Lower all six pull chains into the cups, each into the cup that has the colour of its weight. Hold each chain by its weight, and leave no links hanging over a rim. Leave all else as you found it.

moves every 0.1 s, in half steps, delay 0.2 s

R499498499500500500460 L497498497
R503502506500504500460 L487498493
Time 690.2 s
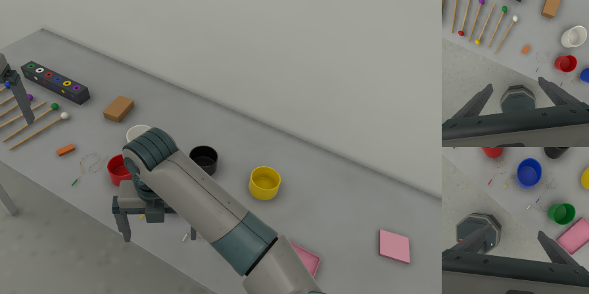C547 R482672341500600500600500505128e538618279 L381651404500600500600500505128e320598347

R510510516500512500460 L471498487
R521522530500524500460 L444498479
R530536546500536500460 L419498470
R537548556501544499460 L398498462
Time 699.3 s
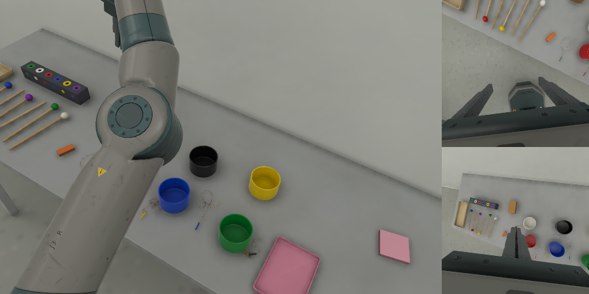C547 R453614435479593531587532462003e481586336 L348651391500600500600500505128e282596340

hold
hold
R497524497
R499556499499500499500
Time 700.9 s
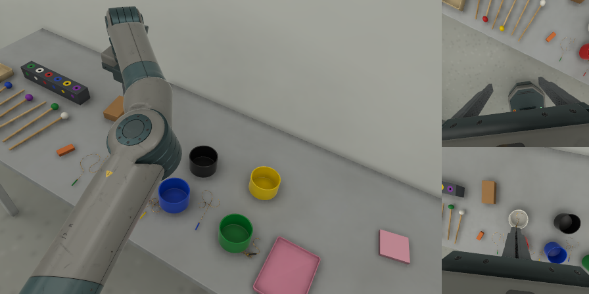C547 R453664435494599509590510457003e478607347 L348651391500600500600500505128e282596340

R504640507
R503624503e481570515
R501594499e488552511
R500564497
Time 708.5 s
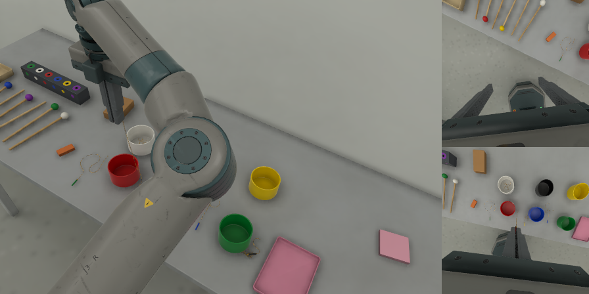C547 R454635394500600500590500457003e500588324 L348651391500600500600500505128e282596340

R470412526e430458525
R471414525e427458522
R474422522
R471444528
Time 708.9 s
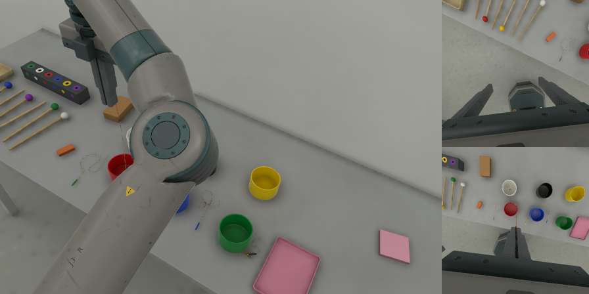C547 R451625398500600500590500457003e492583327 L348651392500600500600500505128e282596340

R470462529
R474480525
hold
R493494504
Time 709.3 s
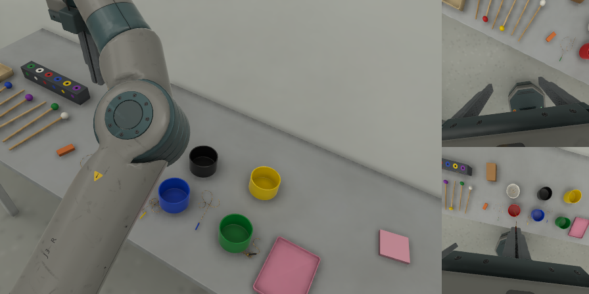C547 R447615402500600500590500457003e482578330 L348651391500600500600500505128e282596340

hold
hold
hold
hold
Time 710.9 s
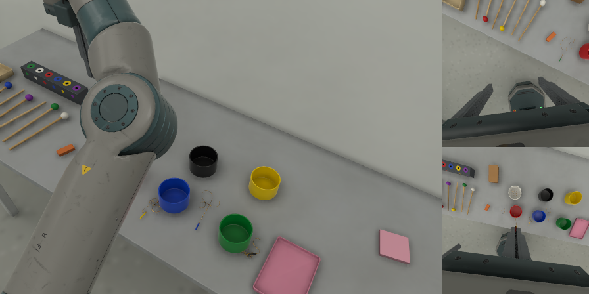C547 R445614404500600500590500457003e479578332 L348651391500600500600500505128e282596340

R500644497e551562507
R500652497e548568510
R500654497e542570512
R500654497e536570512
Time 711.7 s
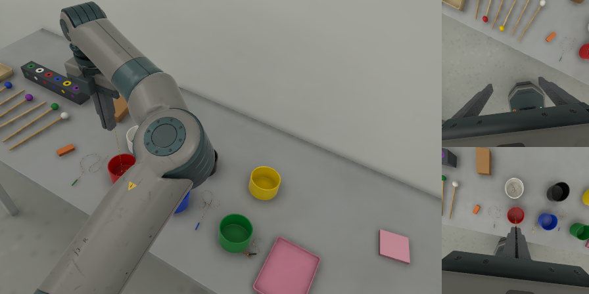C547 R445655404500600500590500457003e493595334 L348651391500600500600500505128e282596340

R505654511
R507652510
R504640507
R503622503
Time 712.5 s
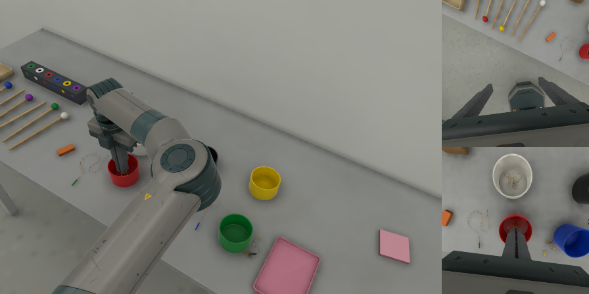C547 R447698407500600499590500457003e496616339 L349651391500600500600500505128e282596340

hold
hold
hold
R499496499500500500517
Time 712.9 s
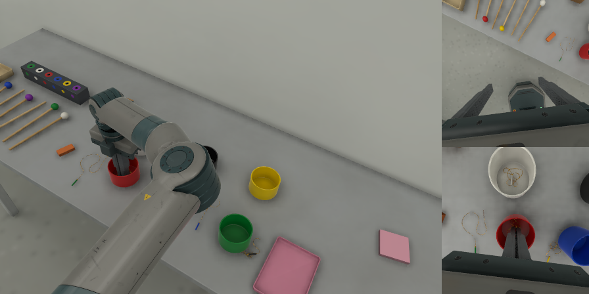C547 R447705407500600500590500457003e496617340 L348651391500600500600500505128e282596340

hold
hold
hold
hold
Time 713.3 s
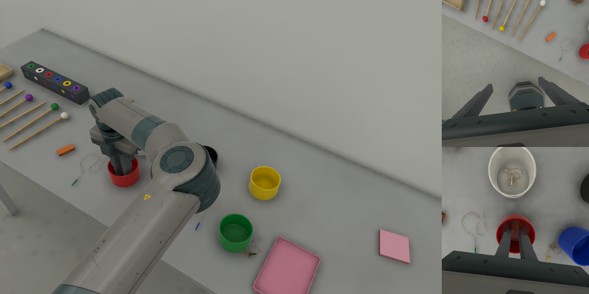C547 R447705407500600500590500457020e496618340 L348651391500600500600500505128e282596340

hold
hold
R500476497
R497452497
R490420496
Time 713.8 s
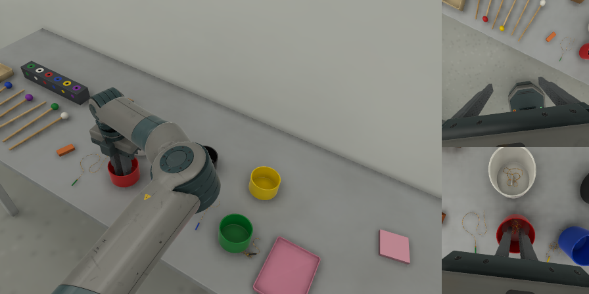C547 R447705407500600500590500457020e496617340 L348651391500600500600500505128e282596340

R476402492500498500500
R444406487e469452508
R409426479500496500500
R379454475
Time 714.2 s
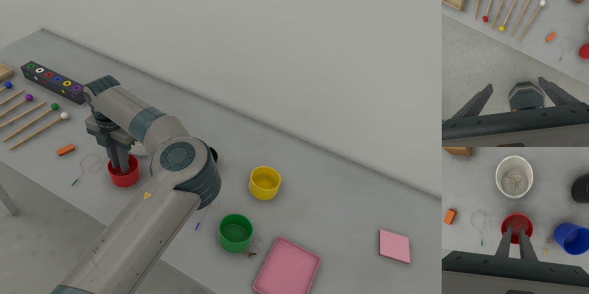C547 R445694406500600500590500457020e496614339 L349651391500600500600500505128e282596340

R366478473500496500500
R369498473e425490541
R380514473500496500500e427498539
R404524478e440504533
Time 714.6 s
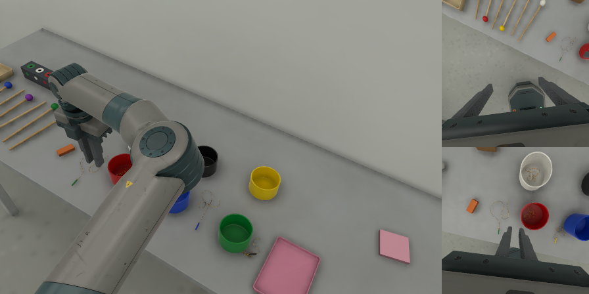C547 R428687403500600500591500459020e489608342 L348651391500600500600500505128e282596340

R431526483
R459520489
hold
hold
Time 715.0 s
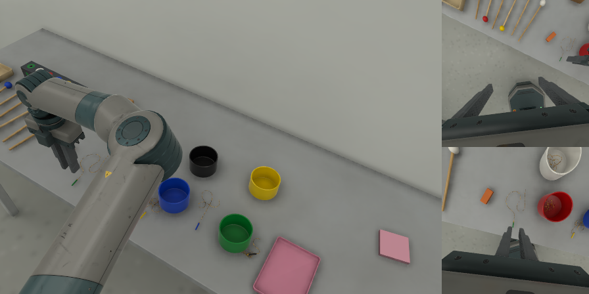C547 R414690400500600500592500460020e479607347 L348651391500600500600500505128e282596340

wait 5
R501500499
hold
hold
R501524499
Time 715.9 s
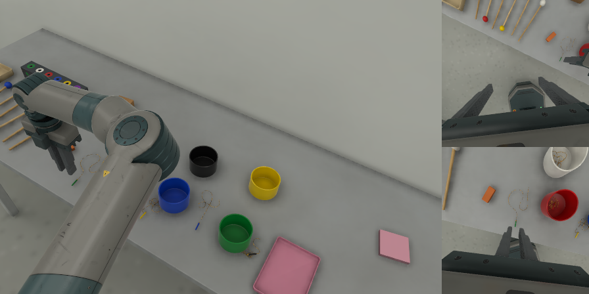C547 R412691399500600500592500460020e478608347 L348651391500600500600500505128e282596340

R501552499
R501576499
R500582500
R499568499e490538512
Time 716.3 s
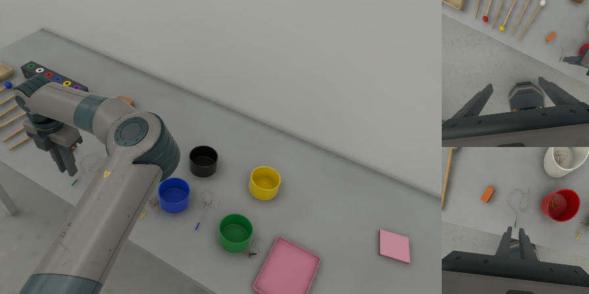C547 R412693400500600500592500460020e478610348 L348651391500600500600500505128e282596340

R499548499
R500526497
R500512497
hold
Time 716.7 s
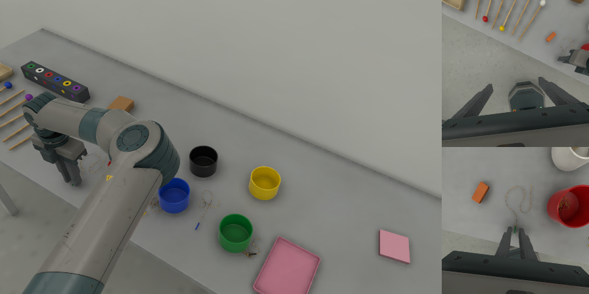C547 R412706400500600500592500460020e478616349 L348651392500600500600500505128e282596340

hold
hold
R499498499500500500480
hold
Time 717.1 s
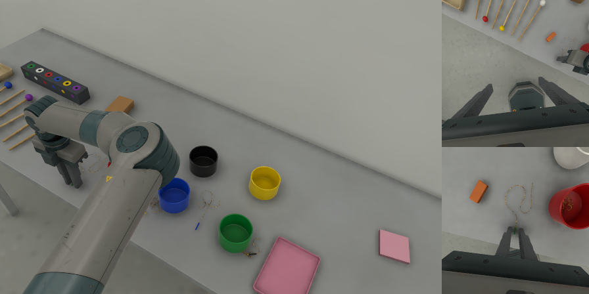C547 R412707400500600500592500460020e478616350 L348651391500600500600500505128e282596340

hold
hold
hold
hold
R504476502503500500500
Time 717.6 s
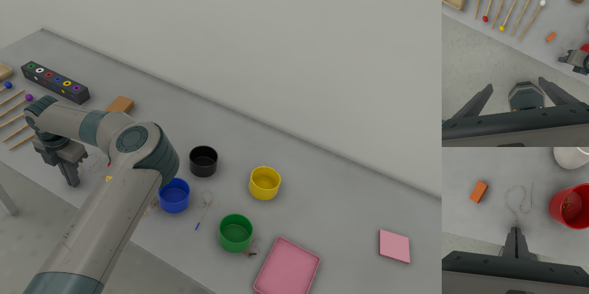C547 R412707400500600500592500460003e477616350 L348651391500600500600500505128e282596340

R508450506
R514412514507500499500
R521382522510500499500e510444482
R526364530513500499500e513436476
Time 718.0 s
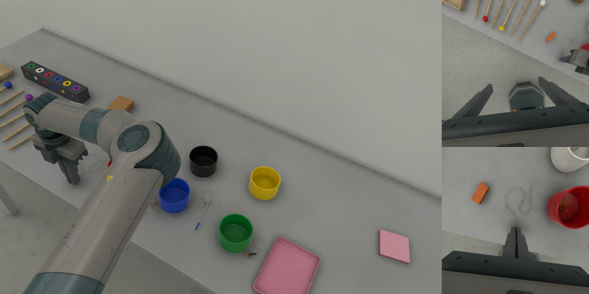C547 R413704400500600501592501460003e478615349 L348651392500600500600500505128e282596340

R532356539516500499500e513432473
R537358545518500499500e513434471
R541358549521500499500
R541356549524500499500
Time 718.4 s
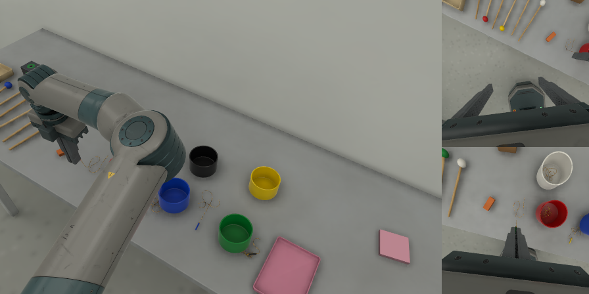C547 R417684405500600508592503460003e481606346 L348651391500600500600500505128e282596340

R540354545524500499500
R536352540524500499500e508446470
R532352533523500498500e502444470
R522348526521500499500e496440470
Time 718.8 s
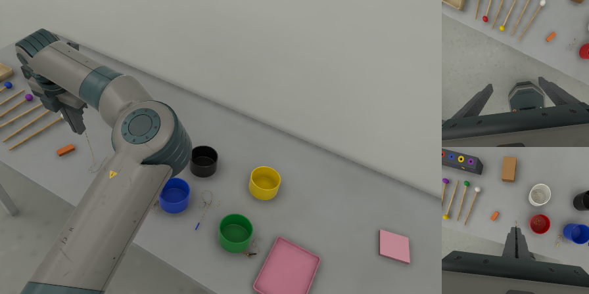C547 R423662413500598520592508461003e484596340 L348651391500600500600500505128e282596340

R517348515521500499500e494440470
R523350498518500499500
R534358481516500499500
R550374466513500499500
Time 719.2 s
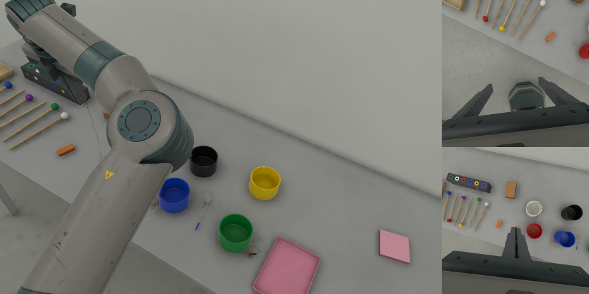C547 R427639417500595531592512462003e485587335 L348651391500600500600500505128e282596340

R565392455
R582418444e558482442
R598440434e571492435
R612460423e585506427
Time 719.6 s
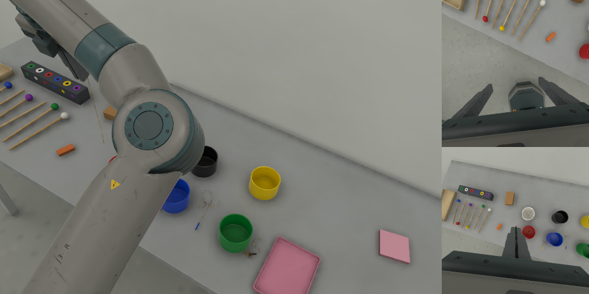C547 R435620413500593537592515463003e489580328 L348651391500600500600500505128e282596340

R624476415500500500500e597520422
R629488412e598530417
R632494410
R628498411
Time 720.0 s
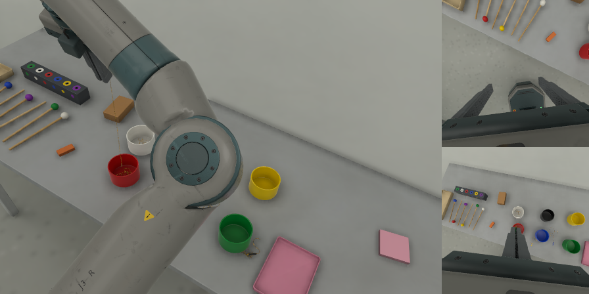C547 R452614402500593538592515463003e502580317 L348651391500600500600500505128e282596340

R625498414
R619498417
R621498418
R622498417e563552424
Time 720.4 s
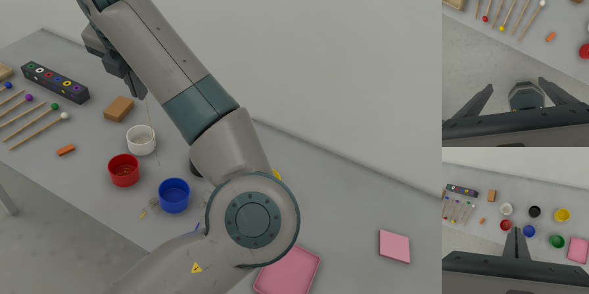C547 R472614389500592538592515463003e517587303 L349651391500600500600500505128e282596340

R627498412e560556421
R629498410e554558421
R629498410
R625498414
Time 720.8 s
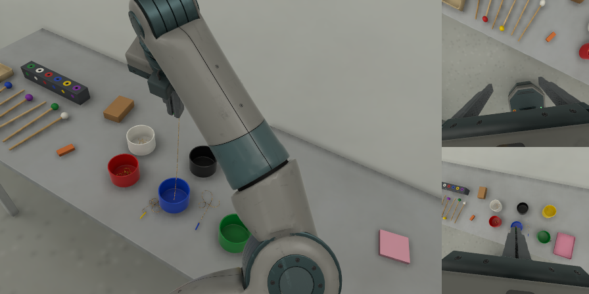C547 R492614377500593538592515463003e528595291 L349651391500600500600500505128e282596340

R619498419
R604498429
R589498437
R572498448
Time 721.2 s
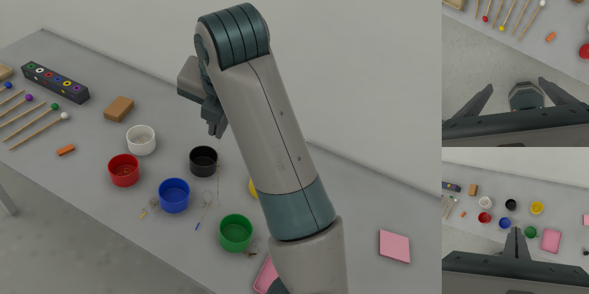C547 R511614364499593538592516463003e535605280 L349651391500600500600500505128e282596340

R559498458
R539498471
hold
hold
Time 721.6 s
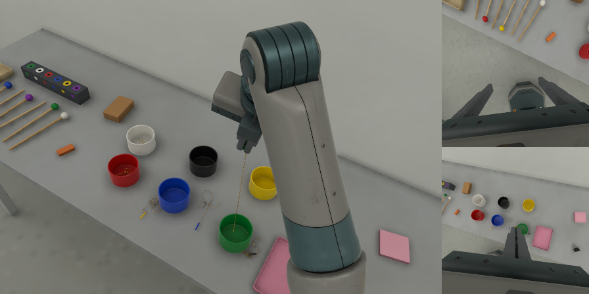C547 R523614356500593538592515463003e538612274 L349651391500600500600500505128e282596340

hold
hold
hold
hold
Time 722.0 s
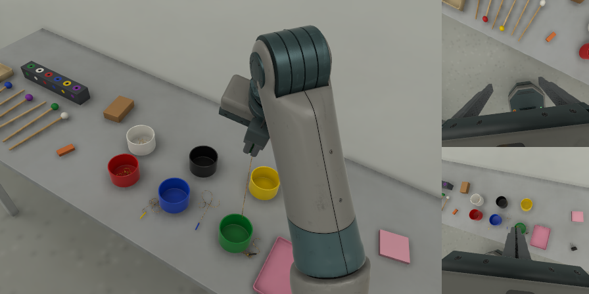C547 R525614355500593537592515463003e539613273 L348651391500600500600500505128e282596340

hold
R497496497
R496496496
hold
